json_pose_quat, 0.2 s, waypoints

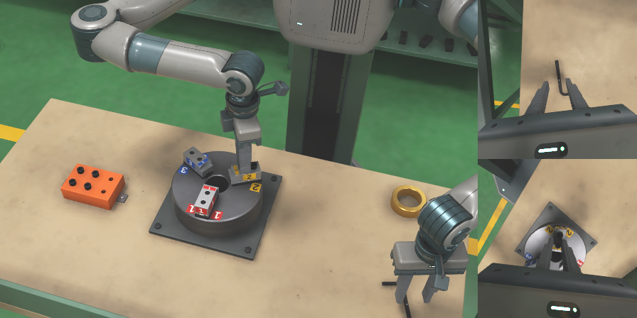R 514 -93 133, 0 1 -100, 87 50 1, 21. L 680 319 43, 0 0 -100, 32 -95 0, 44. Base. Camera 1361 168 1137, -64 -20 -75, -30 95 -1
{"right": {"position": [0.514, -0.093, 0.133], "rotation": [0.001, 0.500, 0.866, 0.003], "gripper": 0.021}, "left": {"position": [0.680, 0.319, 0.043], "rotation": [0.000, 0.987, 0.160, -0.002], "gripper": 0.044}, "base": [0.000, 0.000, 0.000]}

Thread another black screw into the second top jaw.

{"right": {"position": [0.531, -0.099, 0.132], "rotation": [-0.001, 0.501, 0.866, -0.002], "gripper": 0.019}, "left": {"position": [0.679, 0.316, 0.045], "rotation": [-0.002, 0.987, 0.160, 0.001]}, "base": [0.000, 0.000, -0.001]}
